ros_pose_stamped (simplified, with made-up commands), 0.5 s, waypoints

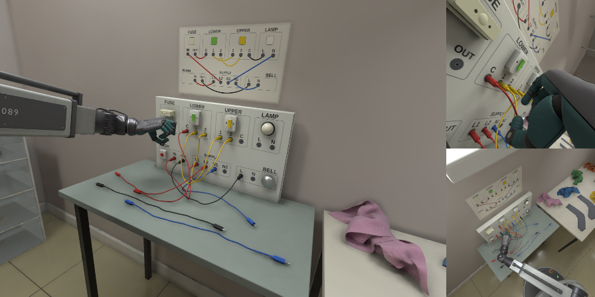R 668 225 980, 66 -30 -69, 55 -43 71, 7, tips 18 29 104, 18 66 105, 6 36 87, -9 31 78, -18 32 70. Base. Camera 239 -446 1191, 70 65 -29, 70 -71 8
pose: {position: {x: 0.6679, y: 0.2254, z: 0.9795}, orientation: {x: 0.811, y: 0.433, z: 0.237, w: 0.313}}
gripper: {position: 0.0071}
thumb: {thumb_x: 0.0179, thumb_y: 0.0290, thumb_z: 0.1043}
index: {index_x: 0.0178, index_y: 0.0660, index_z: 0.1049}
middle: {middle_x: 0.0061, middle_y: 0.0362, middle_z: 0.0868}
ring: {ring_x: -0.0088, ring_y: 0.0314, ring_z: 0.0782}
little: {little_x: -0.0183, little_y: 0.0321, little_z: 0.0702}
base: {forward: 0.0000, left: 0.0000, turn_left: 0.000}

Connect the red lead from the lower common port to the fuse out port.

pose: {position: {x: 0.6562, y: 0.2180, z: 0.9536}, orientation: {x: 0.780, y: 0.561, z: 0.212, w: 0.181}}
gripper: {position: 0.0067}
thumb: {thumb_x: 0.0177, thumb_y: 0.0292, thumb_z: 0.1043}
index: {index_x: 0.0174, index_y: 0.0666, index_z: 0.1050}
middle: {middle_x: 0.0059, middle_y: 0.0363, middle_z: 0.0864}
ring: {ring_x: -0.0085, ring_y: 0.0308, ring_z: 0.0770}
little: {little_x: -0.0179, little_y: 0.0326, little_z: 0.0706}
base: {forward: 0.0002, left: 0.0004, turn_left: 0.000}
